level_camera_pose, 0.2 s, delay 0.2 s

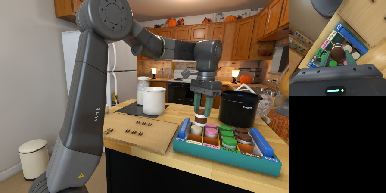R 226 172 525, -1 100 0, -36 0 93, 46. Base. Camera 337, 0 22 98, 100 -2 0
R557543381499600500464500593046 B500500500

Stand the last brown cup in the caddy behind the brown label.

R580543370500600501464499593043
